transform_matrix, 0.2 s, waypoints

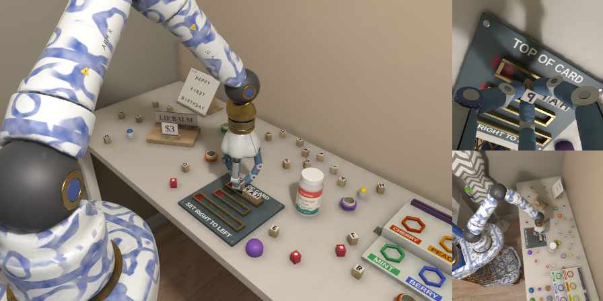R 506 -90 778, -1 -1 -100, -36 -93 1, 13, tips 0 -12 145, 14 7 146, -14 7 146. Base. Camera -165 -361 1361, 75 34 -56, 42 -91 0
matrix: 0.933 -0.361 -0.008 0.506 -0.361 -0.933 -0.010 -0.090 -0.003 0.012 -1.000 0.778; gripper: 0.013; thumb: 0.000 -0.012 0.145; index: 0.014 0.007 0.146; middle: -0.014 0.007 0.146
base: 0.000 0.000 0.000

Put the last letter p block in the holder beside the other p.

matrix: 0.933 -0.361 -0.005 0.505 -0.361 -0.933 -0.010 -0.092 -0.001 0.011 -1.000 0.769; gripper: 0.000; thumb: 0.000 -0.011 0.144; index: 0.008 0.005 0.143; middle: -0.007 0.006 0.143
